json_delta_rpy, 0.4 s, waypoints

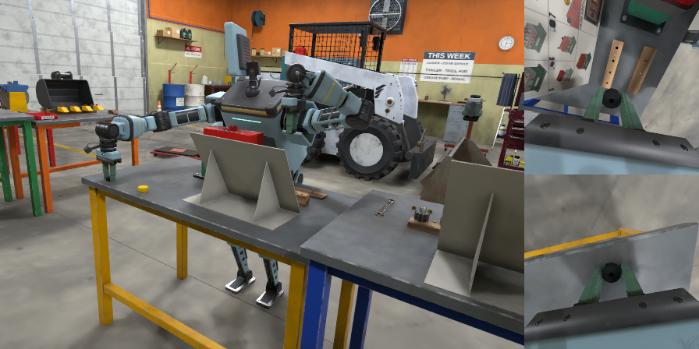R 693 -349 797, 1 -1 -100, 1 -100 1, 35. L 379 360 1073, -1 1 -100, -100 -4 1, 30. Base. Camera 1580 1002 1269, -81 -52 -27, -55 83 6

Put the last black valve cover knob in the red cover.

{"right": {"position": {"x": -1.6, "y": 1.2, "z": 3.0}, "rotation": {"roll": 0.0, "pitch": 0.0, "yaw": 1.0}, "grip": 0.00}, "left": {"position": {"x": -0.9, "y": -3.7, "z": -0.5}, "rotation": {"roll": 0.0, "pitch": 0.0, "yaw": 2.5}, "grip": 0.00}, "base": {"forward": -0.1, "left": -0.1, "turn_left": 0.0}}
